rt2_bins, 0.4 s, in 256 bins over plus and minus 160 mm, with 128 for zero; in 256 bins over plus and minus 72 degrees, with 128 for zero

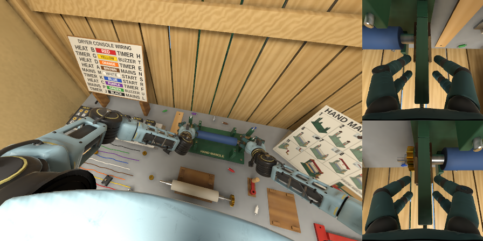R 518 -266 940, 80 3 -60, -3 100 1, 43, tips 18 -30 131, 19 30 131, -19 29 131, -19 -29 131. L 517 68 941, 78 2 -63, -2 100 0, 43, tips 18 29 131, 19 -30 131, -19 -30 131, -19 29 131. Base. Camera 120 16 1617, 53 13 -84, 24 -97 0

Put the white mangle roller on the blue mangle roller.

0 76 127 160 128 131 123 117 128 121 128 128 136 128 128 135 128 128 121 128 84 129 173 127 131 137 151 128 130 128 128 127 128 128 126 128 128 130 128 128 128 128
